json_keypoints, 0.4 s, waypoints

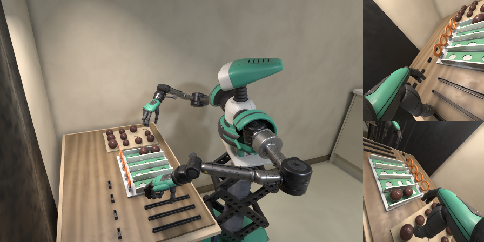R 492 -189 1011, 11 12 -99, 65 74 17, 70, tips 15 4 124, 24 89 125, 6 89 125, -10 40 66, -21 39 60. L 465 378 978, 9 -3 -100, -94 34 -10, 71, tips 14 -4 125, 24 -90 126, 7 -89 125, -10 -40 66, -21 -39 59. Base. Camera 501 1096 1681, -13 -88 -45, -99 12 4
{"right": {"points": [479.1, -203.7, 1129.1, 463.1, -222.2, 1003.3, 521.4, -155.4, 1018.2], "thumb": [14.6, 4.3, 124.2], "index": [24.0, 89.2, 125.3], "middle": [5.8, 89.2, 125.5], "ring": [-9.9, 40.1, 65.9], "little": [-21.1, 38.8, 60.1]}, "left": {"points": [453.3, 382.1, 1097.4, 422.2, 393.6, 973.5, 507.2, 363.2, 982.5], "thumb": [14.5, -3.7, 124.7], "index": [24.1, -89.6, 125.7], "middle": [6.7, -89.5, 125.1], "ring": [-9.6, -39.9, 65.7], "little": [-21.4, -39.0, 59.3]}, "base": [0.0, 0.0, 0.000]}

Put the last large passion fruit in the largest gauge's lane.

{"right": {"points": [625.7, -183.3, 1125.9, 610.4, -201.4, 1000.0, 669.2, -135.0, 1015.4], "thumb": [14.7, 4.3, 124.2], "index": [23.9, 89.4, 125.3], "middle": [5.8, 89.3, 125.5], "ring": [-10.0, 40.2, 66.1], "little": [-20.8, 38.8, 60.0]}, "left": {"points": [453.2, 382.2, 1097.4, 422.0, 393.7, 973.4, 507.1, 363.2, 982.5], "thumb": [14.7, -3.4, 124.5], "index": [24.0, -89.7, 125.7], "middle": [6.6, -89.5, 125.1], "ring": [-9.7, -40.1, 65.0], "little": [-20.8, -39.1, 58.4]}, "base": [-0.1, -0.1, 0.000]}
